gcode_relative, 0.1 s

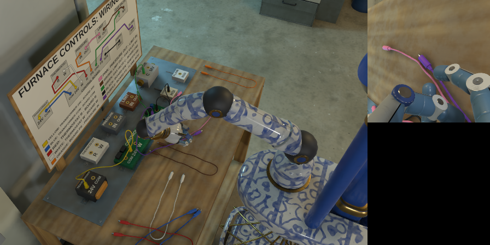R 478 -35 897, -39 -64 -66, 34 56 -75, 24, tips 0 29 103, 14 7 147, -13 8 147. Base. Camera 127 798 2071, 26 -58 -77, -91 -42 1

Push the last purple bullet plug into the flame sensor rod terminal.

G91 G1 X-1.4 Y-0.5 Z-3.4 A-0.1 B0.1 C0.0 S23.8
